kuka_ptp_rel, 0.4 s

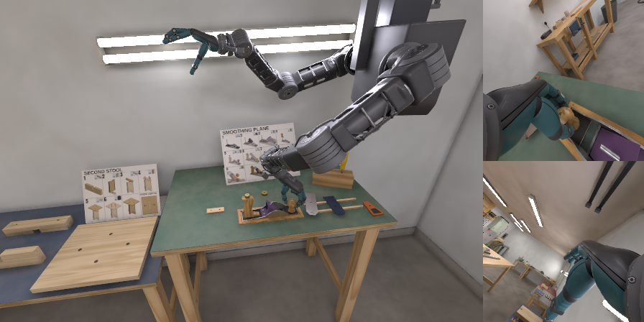R joints 67 -2 -43 78 1 -45 37, 720 127 651, 75 34 -57, 52 24 82, 96, tips 15 -12 123, 21 106 124, 4 106 125, -13 107 122. L joints 57 25 -103 85 88 -88 -135, 324 127 51, 0 0 -100, 95 -32 0, 33, tips 16 -22 124, 24 -69 126, 7 -70 125, -10 -43 56. Torso joints 599. Base. Camera 436 902 680, 11 -87 -47, -99 -10 -5

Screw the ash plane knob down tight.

R: PTP_REL {A1 -0.06, A2 0.00, A3 -0.01, A4 0.02, A5 -0.05, A6 0.02, A7 0.03}
L: PTP_REL {A1 2.81, A2 -3.40, A3 -5.51, A4 1.39, A5 -4.14, A6 -2.44, A7 -9.74}
L: GRIP(18.1)
L: SET_thumb({thumb_x -1.6, thumb_y 0.4, thumb_z 0.3})
